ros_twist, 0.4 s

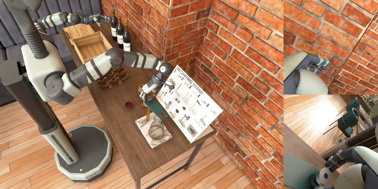R 484 -330 271, 2 -1 -100, -99 14 -2, 39, tips 13 13 105, 20 65 105, 6 65 105, -8 34 55. L 485 270 421, 44 -88 -18, -90 -44 -2, 81, tips 13 10 103, 18 -89 104, 3 -89 105, -11 -90 102. Base. Camera 127 -876 1112, 31 54 -78, 87 -48 1

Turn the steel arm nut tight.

right_twist: {linear: {x: -0.001, y: -0.005, z: 0.002}, angular: {x: -0.02, y: 0.03, z: 1.67}}
right_gripper: {position: 0.040}
right_thumb: {thumb_x: 0.000, thumb_y: 0.000, thumb_z: 0.000}
right_index: {index_x: 0.000, index_y: 0.000, index_z: 0.000}
right_middle: {middle_x: 0.000, middle_y: 0.000, middle_z: 0.000}
right_ring: {ring_x: 0.000, ring_y: 0.000, ring_z: 0.000}
left_twist: {linear: {x: 0.000, y: 0.000, z: 0.000}, angular: {x: 0.00, y: 0.00, z: 0.00}}
left_gripper: {position: 0.081}
left_thumb: {thumb_x: 0.000, thumb_y: 0.000, thumb_z: 0.000}
left_index: {index_x: 0.000, index_y: 0.000, index_z: 0.000}
left_middle: {middle_x: 0.000, middle_y: 0.000, middle_z: 0.000}
left_ring: {ring_x: 0.000, ring_y: 0.000, ring_z: 0.000}
cmd_vel: {linear: {x: 0.000, y: 0.000}, angular: {z: 0.000}}
